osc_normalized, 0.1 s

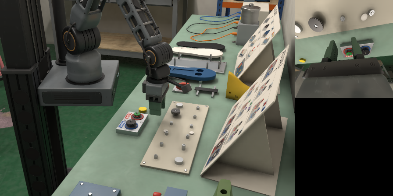R 353 -273 911, 0 0 -100, -27 -96 0, 40. Base. Camera 344 -1276 1469, -2 89 -46, 100 2 -1

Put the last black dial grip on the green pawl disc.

[0.102, 0.056, -0.006, 0.000, 0.000, 0.000, 0.15, 0.000, 0.000, 0.000]
